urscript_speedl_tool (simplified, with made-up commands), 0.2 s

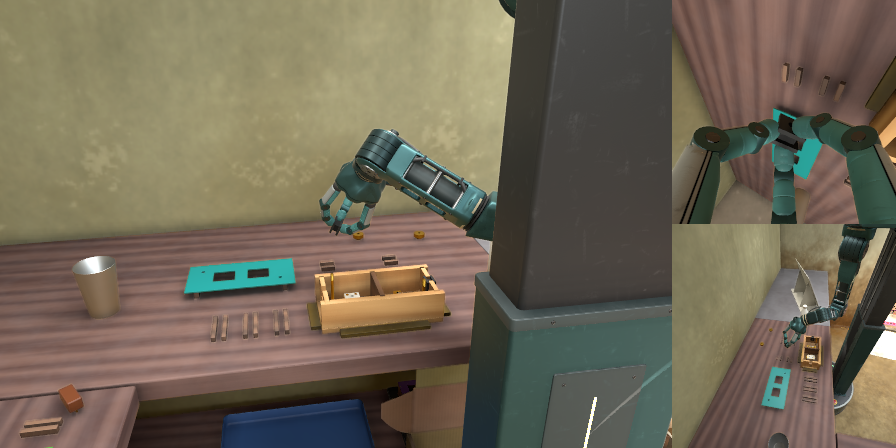R -5 402 962, -39 84 37, -28 27 -92, 14, tips 0 -13 151, 15 9 152, -13 8 152. Base. Camera 534, -1 39 92, 100 3 0

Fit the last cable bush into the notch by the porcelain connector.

speedl(in_tool([-0.024, 0.226, -0.056, -0.37, 0.29, -0.47]), a=5)
rq_move(255)
set_thumb([0.000, 0.000, 0.000])
set_index([0.000, 0.000, 0.000])
set_middle([0.000, 0.000, 0.000])
set_base([0.000, 0.000, 0.00])
